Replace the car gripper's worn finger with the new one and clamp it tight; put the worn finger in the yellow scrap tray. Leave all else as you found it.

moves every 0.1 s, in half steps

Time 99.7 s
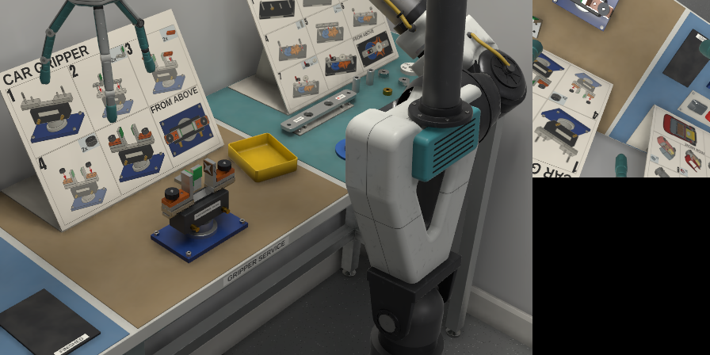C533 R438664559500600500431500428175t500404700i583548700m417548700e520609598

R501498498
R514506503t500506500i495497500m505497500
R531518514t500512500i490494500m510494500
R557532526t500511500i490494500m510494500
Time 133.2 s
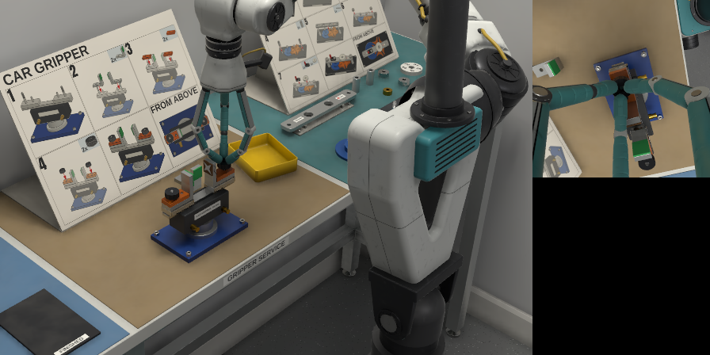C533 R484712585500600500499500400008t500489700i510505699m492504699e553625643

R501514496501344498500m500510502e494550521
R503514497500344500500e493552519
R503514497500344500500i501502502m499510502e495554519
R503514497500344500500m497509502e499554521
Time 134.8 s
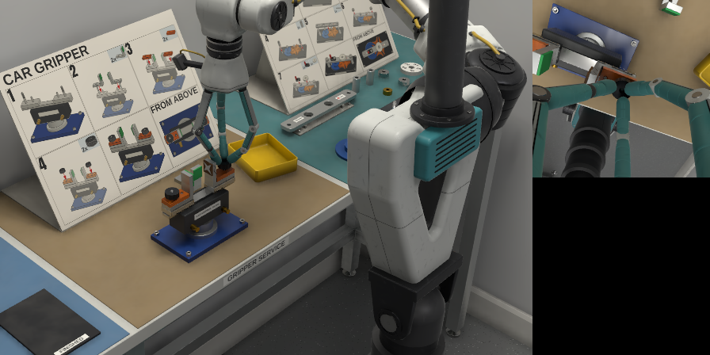C533 R485712585499600500578500563011t500487700i508507699m491508699e550642649

R501492496501518498500t500489500i521505502m480511502
R499490497500552500500i519507501m493502499
R499492497500586500500i501503499m503497499e511476498
R501496498500604500500t500498500i493500499m506495499e510472495
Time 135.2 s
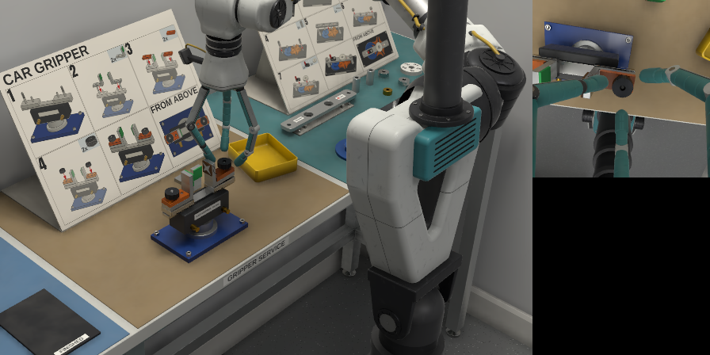C533 R485711584500600500593500536040t500477700i527513700m477514700e550640648

R501498498500610500500i492499499
R501500498500610500500e512474496
R499498497500612500500t500501500
R501498496500612500500
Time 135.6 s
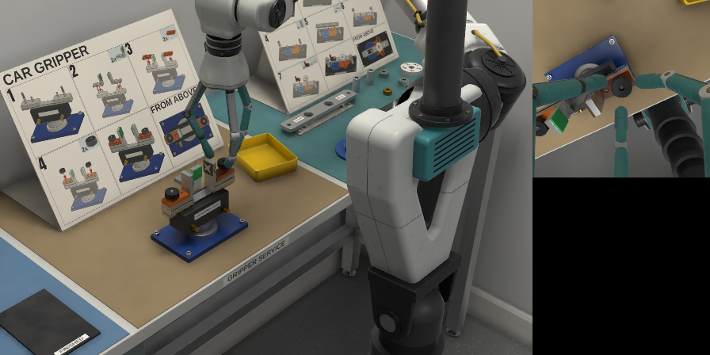C533 R485711585500600500596500472035t500476700i521512699m479512700e551635647

R500502496500592500500e507478494
R499512497500556500500
R499518497
R501520498
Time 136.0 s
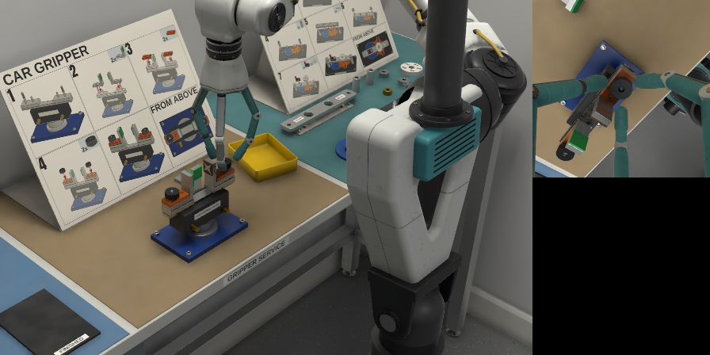C533 R485713584500600500582500442035t500477700i521512699m479512700e552632646

R501516498
hold
hold
hold
Rt500503500i498499500m503498500
